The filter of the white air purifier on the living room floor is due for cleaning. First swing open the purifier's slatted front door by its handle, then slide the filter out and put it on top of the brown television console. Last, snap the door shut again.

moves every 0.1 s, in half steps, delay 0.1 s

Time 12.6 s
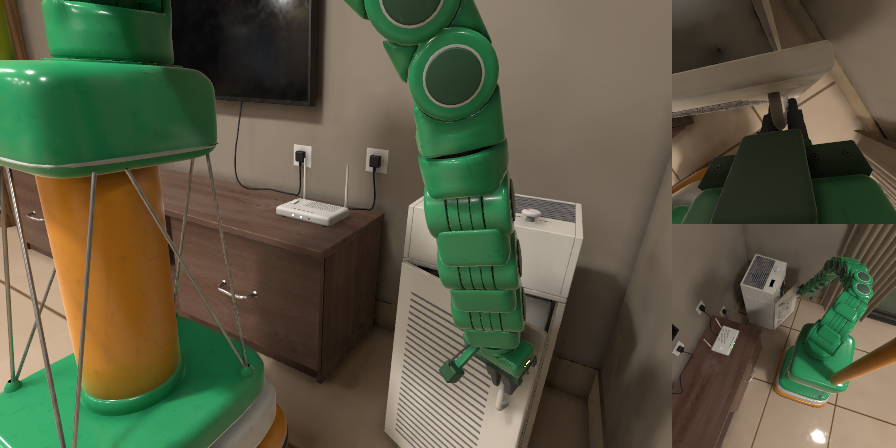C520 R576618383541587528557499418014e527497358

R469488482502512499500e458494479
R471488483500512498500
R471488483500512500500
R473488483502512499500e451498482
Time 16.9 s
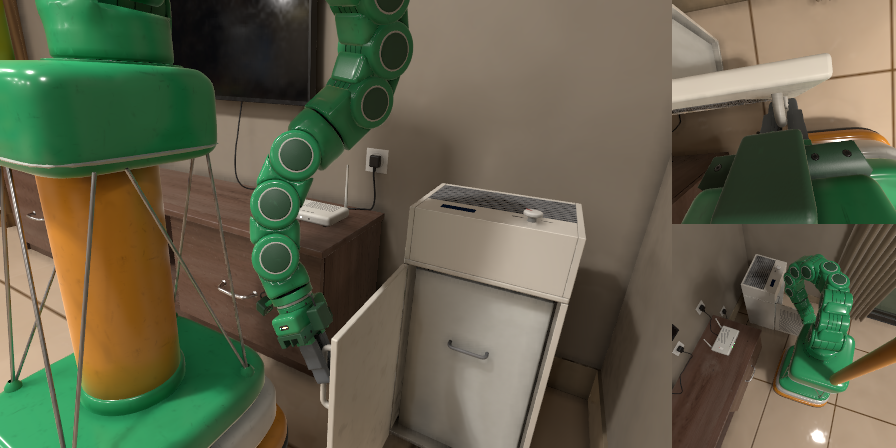C520 R501616382543587476454499411014e508506423

hold
hold
hold
hold
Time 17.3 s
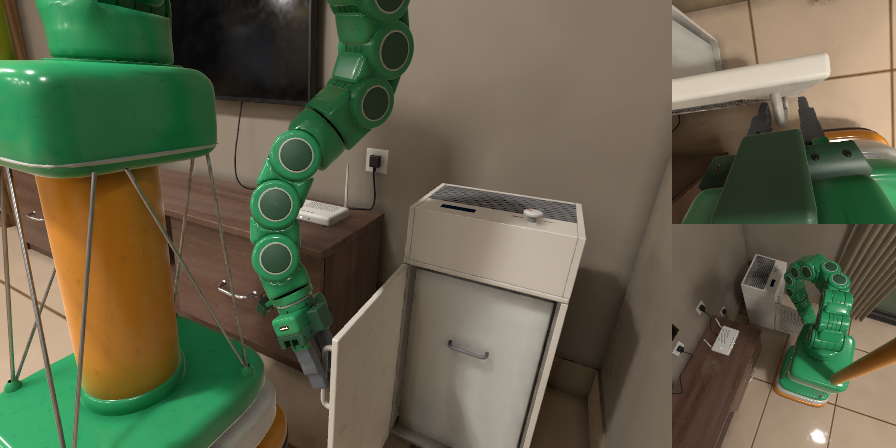C520 R501616382543587476454499411040e508506423

R501494502
R500476502505500503500
R498458501510500511500e506452518
R496444501510500519500e510432525
R493438502511500523500e522420512
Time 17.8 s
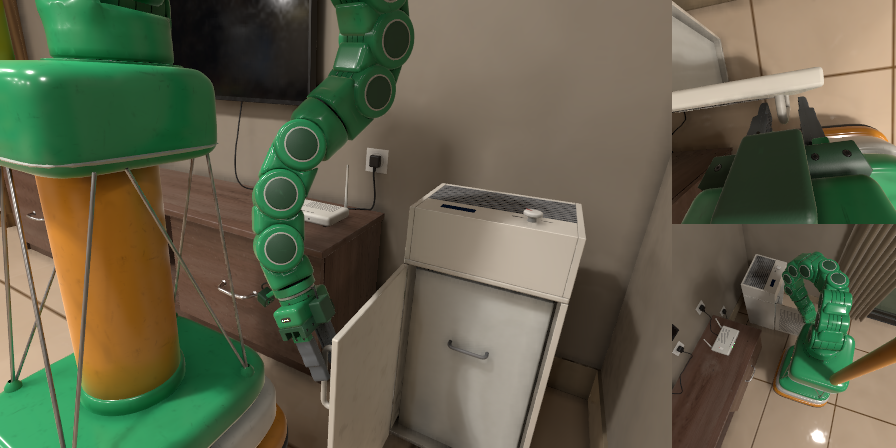C520 R501611382540589480454501411040e509501425

R496436509511500523500
R496434516510500525500
R493434519510500525500
R506434528511500523500
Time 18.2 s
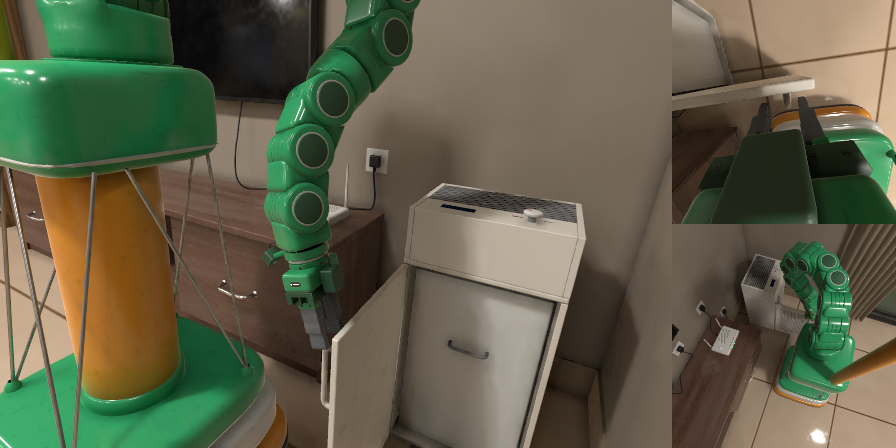C520 R500597384524596488454500411040e515482425

R516436535513500524500
R533444541518500521500
R563460546524500510500
R586482544527498498500
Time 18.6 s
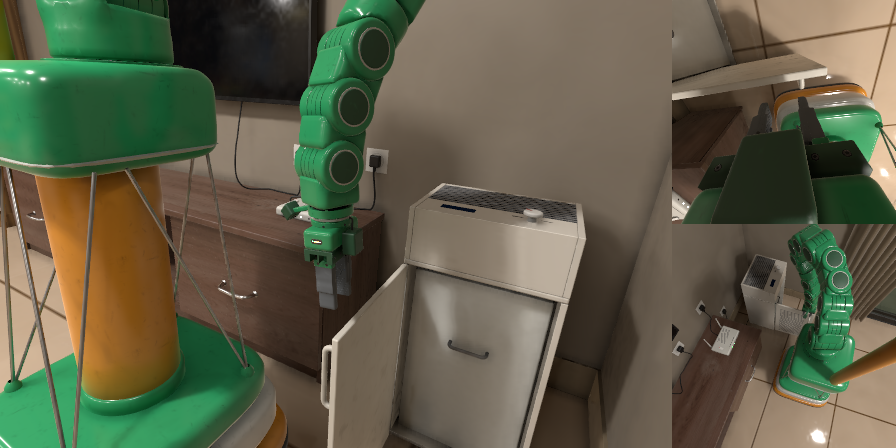C520 R504583392509600497454502411040e524457414

R600506537527500490500e525486397
R602524531525502483497e521520414
R601536525521502480500e519540431
R594544521517502480500
